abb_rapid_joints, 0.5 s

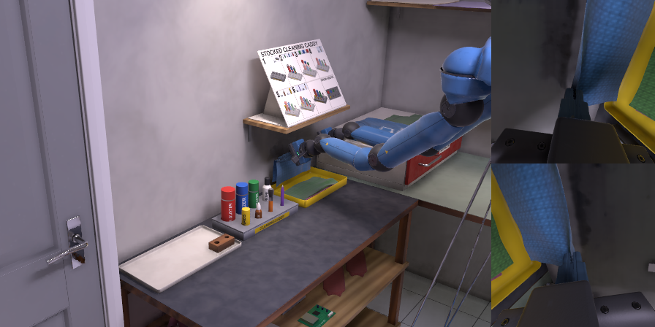R joints -4 36 59 -5 -35 -84, 833 -181 157, 87 0 -50, 50 0 87, 3. L joints -19 43 46 -30 -34 -54, 833 28 155, 87 1 -50, -50 0 -87, 2. Torso joints 688. Base. Camera -414 1703 938, 61 -71 -36, -76 -66 0
T_ROB_R: MoveAbsJ [-3.5,35.7,59.2,-5.1,-35.1,-84.2], vmax, fine, tool0;
T_ROB_R: g_MoveTo 2.6;
T_ROB_L: MoveAbsJ [-18.6,42.8,45.9,-30.4,-34.0,-54.3], vmax, fine, tool0;
T_ROB_L: g_MoveTo 2.4;
Set_torso [687.8];
Set_base [0.0,0.0,0.0];

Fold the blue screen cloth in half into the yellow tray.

T_ROB_R: MoveAbsJ [-3.6,35.1,60.2,-5.1,-35.9,-84.2], vmax, fine, tool0;
T_ROB_R: g_MoveTo 2.7;
T_ROB_L: MoveAbsJ [-18.6,42.3,47.1,-29.2,-35.2,-55.5], vmax, fine, tool0;
T_ROB_L: g_MoveTo 0.0;
Set_base [0.0,-0.1,0.0];
